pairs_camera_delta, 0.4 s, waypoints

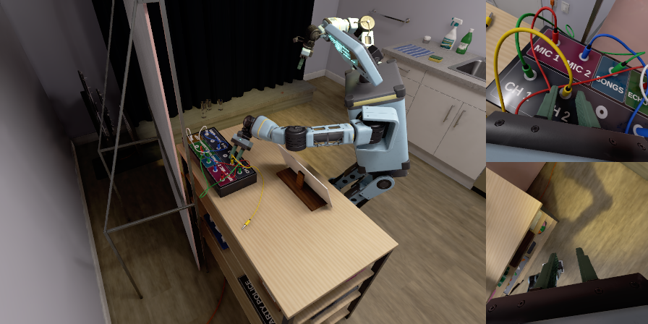R 357 -607 1784, -24 68 69, 26 -64 72, 33. L -50 -20 1513, -46 88 10, -74 -44 51, 33. Base. Camera 1086, 0 -75 -66

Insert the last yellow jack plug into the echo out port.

R: position x=+0 y=+0 z=+0 | L: position x=+22 y=-82 z=-57 rotation rx=+14.3 ry=+15.7 rz=-5.9 | base forward=+0 left=+0 turn_left=+0.0
